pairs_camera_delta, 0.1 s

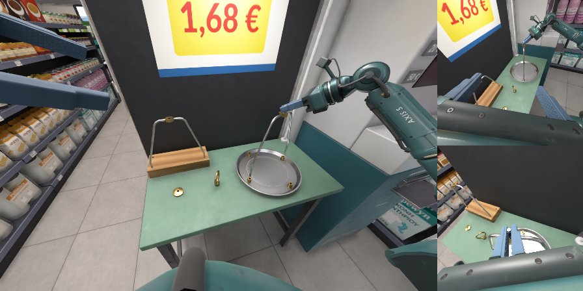R 232 -130 508, -64 16 75, 61 -48 62, 7. L -173 -94 186, 60 -5 80, 57 72 -39, 110. Base. Camera 526, 0 -79 -61

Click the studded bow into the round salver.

R: position x=+0 y=+1 z=+2 rotation rx=+0.0 ry=+0.0 rz=+0.1 grip=-7 | L: position x=+0 y=+0 z=+0 | base forward=+0 left=+0 turn_left=+0.0
